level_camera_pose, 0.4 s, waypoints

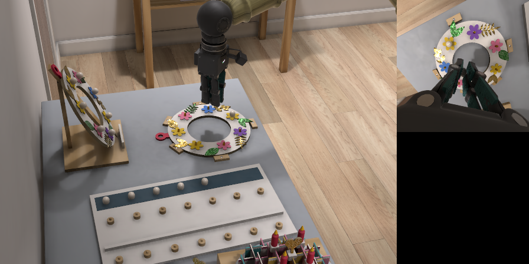R 46 866 1252, 0 100 -1, -45 0 -89, 11. Camera 961, 1 62 79, 100 -1 0
R511716563500600499455500411011

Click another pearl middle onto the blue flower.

R509724577500600501455501411000
